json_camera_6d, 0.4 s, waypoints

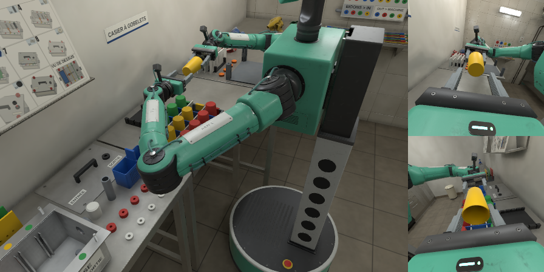R -35 -317 1247, -41 72 -56, -90 -23 36, 57. L -88 -251 1159, 44 -56 70, 90 24 -37, 64. Base. Camera 1618, -4 -79 -61
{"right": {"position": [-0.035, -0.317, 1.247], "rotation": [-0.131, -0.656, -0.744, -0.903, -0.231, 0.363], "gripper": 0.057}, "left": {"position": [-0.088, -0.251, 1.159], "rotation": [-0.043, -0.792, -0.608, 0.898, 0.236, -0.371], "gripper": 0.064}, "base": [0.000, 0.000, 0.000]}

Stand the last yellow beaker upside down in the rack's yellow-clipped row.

{"right": {"position": [-0.035, -0.317, 1.248], "rotation": [-0.131, -0.656, -0.743, -0.903, -0.231, 0.363], "gripper": 0.047}, "left": {"position": [-0.065, -0.278, 1.196], "rotation": [-0.045, -0.792, -0.608, 0.902, 0.230, -0.366], "gripper": 0.064}, "base": [0.000, 0.000, 0.000]}
